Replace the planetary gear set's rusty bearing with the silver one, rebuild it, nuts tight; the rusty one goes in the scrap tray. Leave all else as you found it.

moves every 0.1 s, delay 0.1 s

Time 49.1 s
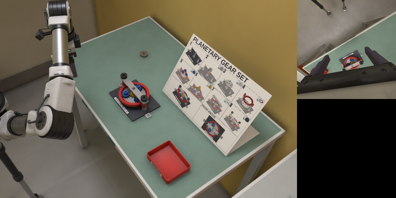C549 R434703462500600500472500596110e438681380

hold
B505502504
B517506515
B532512528
B544518539
B550521544
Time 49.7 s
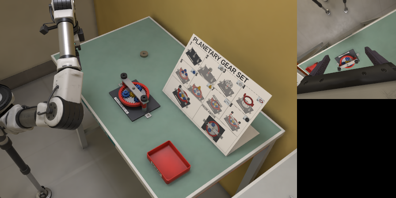C549 R438703474500600500467500595110e444681389

B549520544
B540516536
B526510523
B510504509
hold
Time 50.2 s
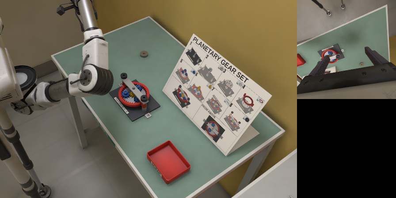C549 R444704504500600500456500590110e462681422

hold
hold
hold
hold
hold
R503503500500511500460
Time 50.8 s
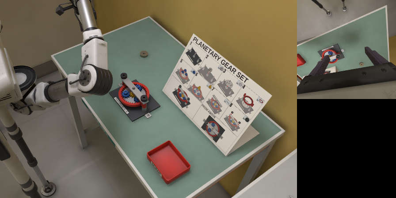C549 R444703502500600500456500590110e462681422

R506506499500524500460
R509509498500537500460e491493488
R511511498500547500500e495498490
R514513498500552500460e499503492
R514513497500554500460e502507493
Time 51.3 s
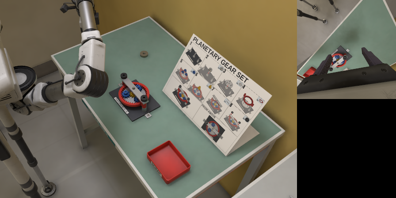C549 R447706502500600500503500600084e459679418

R514513497500554500472e504509494
R513513498500554500500e500503493
R514513498500554499500e500503493
R513512497500554499500e502507494
R514513497500554500500e500505494
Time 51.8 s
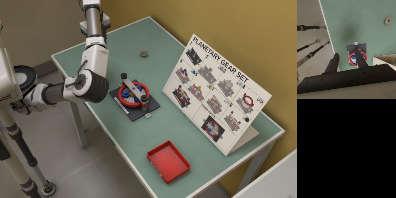C549 R454713501500600500583500555042e459681415

R514513498500555500500e500504494
R513513498500555500500e503507495
R513513498500554500500e502506495
R514513497500554500500e502507495
R514512497500555499500e500504495
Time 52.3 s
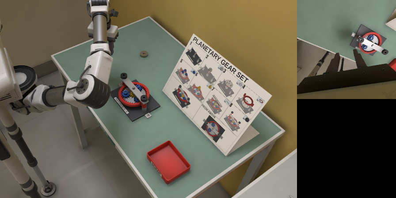C549 R461720499499600500593501462042e460684412

R513513498500555499500e501505496
R513513498500554500500e502507497
R514513498500554500500e501505496
R514513497500554500500e501505496
R513514497500554500500e500503496
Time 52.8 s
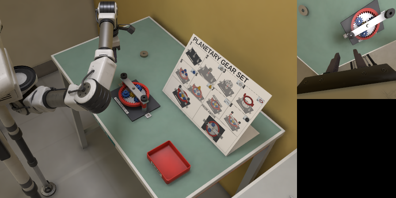C549 R469728498500600500512500401042e461687410

R513515497500554500500e504510497
R514517498500554500500e502506497
R513520498500552500500e505512498
R510521498500542499500e504512497
R507520499500529500500
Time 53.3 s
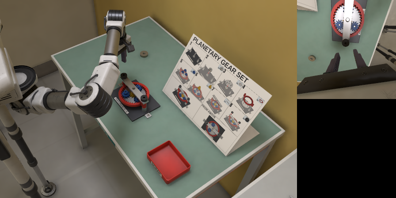C549 R476736496500600500427500432042e463692408

R504512499500515500500
hold
R500500500
hold
R500501500500500500500
R500506498
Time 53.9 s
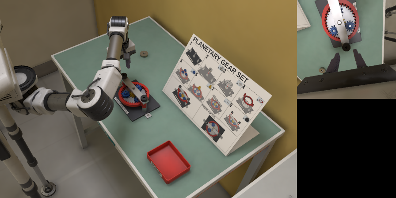C549 R477741496500600500415500447042e463693408

R501512497
R502516496
R503517495
R502516495
R501513498
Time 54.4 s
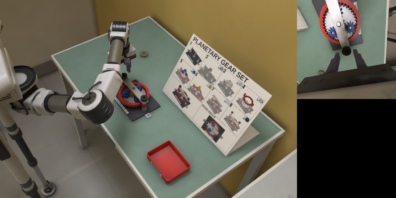C549 R478747494500600500415500447042e463695406

R501508499
R500503500
hold
R500499500500500500460
R500500500500500500460
R500500500500500500460
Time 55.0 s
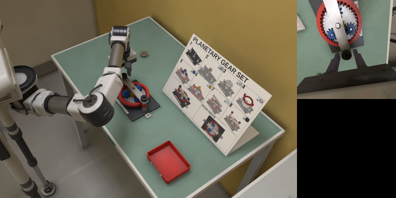C549 R478750494500600500415500447042e463697405

hold
R500500500500500500466
hold
hold
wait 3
R500500500500477500500
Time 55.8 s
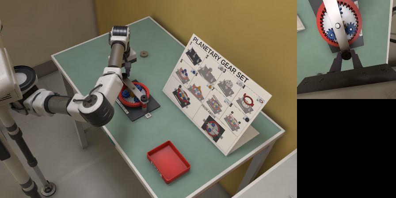C549 R478750494500600500415500447029e463697405

R501500500500454500500
R501500500500442500500e509523502
R501500500500441500500
R501499500500441500500
R501499500500441500500e501503501
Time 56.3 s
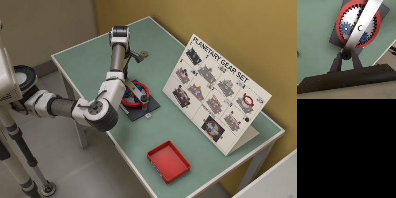C549 R478750494500600500482500402029e466704406

R501499500500441500500
R501500500500441500500e499497499
R501499500500441500500e499497499
R501499500500442500500
R501499501501442500500e499498499
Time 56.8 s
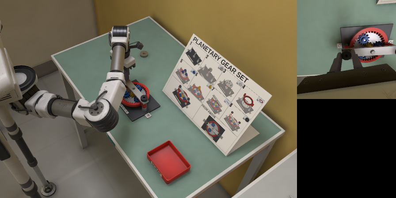C549 R478750494500600499583500444029e467707406

R501499501501441500500
R501499501501441500500e501503501
R501499501500441500500e499497499
R500499501500441500500
R500499501500441500500e499496500
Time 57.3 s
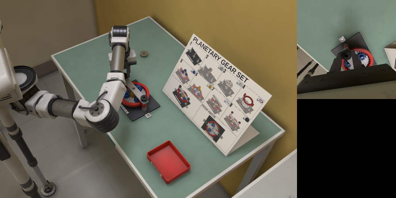C549 R478750494500600500594500533029e467706406

R500499501500441500500e500500499
R500499500500441500500e500501500
R500499501500441500500e499497499
R500499501500441500500
R500499501500441500500e500499500
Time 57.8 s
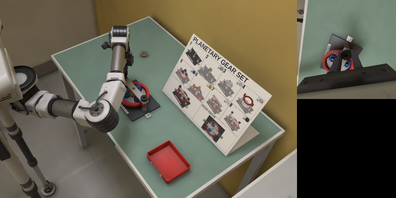C549 R478750494500600500518500598029e467706406

R500499500500441500500e499497500
R500499500500441500500
R500499500500444500510e499497500
R500499500500455500509
R500499500500470500500e499497500
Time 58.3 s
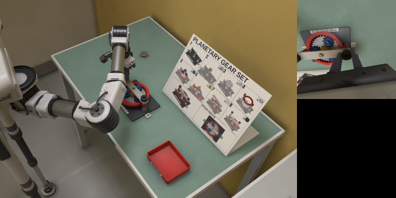C549 R478750494500600500426500567029e467707406

R500499500500487500500
R500500500500503500500
R500501500500526500500
R500500500500545500500
R500499500500554500500
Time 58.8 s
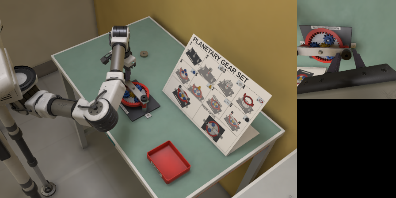C549 R478750494500600500430500571038e466705406

R500500500500556500500
R500501500500556501500
R500500500500556500500e496489500
R500500500500557500500e498495499
R500500500500557500500e498496499
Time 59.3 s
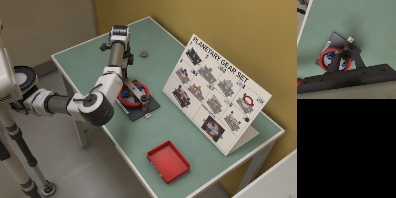C549 R478750494500600500521500598038e463696405

R500500500501556500500e500501499
R500499500500556500500
R500500500500556500500e501502500
R500500500500556500500e500500500
R500501500500556500500e502507499
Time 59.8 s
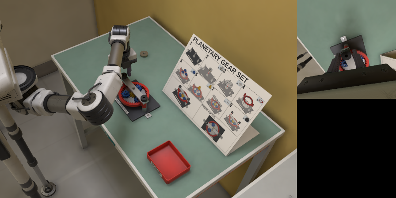C549 R478750494500600500597500525038e463696405

R500499500500556500500e499498500
R500500500500556500500e500501500
R500499500500556500500e500499500
R500500500500556500500e499498499
R500500500500556500500e500500500
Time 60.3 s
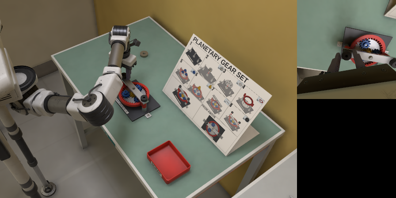C549 R478750494500600500574500433038e463695405

R500500500500556500500e499498500
R500500500500556500500e501502500
R500500500500557500500e499498500
R500501500500556500500e502505500
R500500500500556500500e500500501
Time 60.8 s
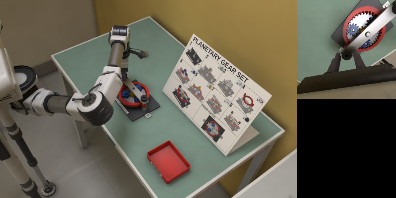C549 R478750494500600500493500400038e463696405

R500500500500556500500e501501501
R500500500500556500500e499498499
R500500500500554500462
R500500500500540501500e496490501
R500499500500524500500
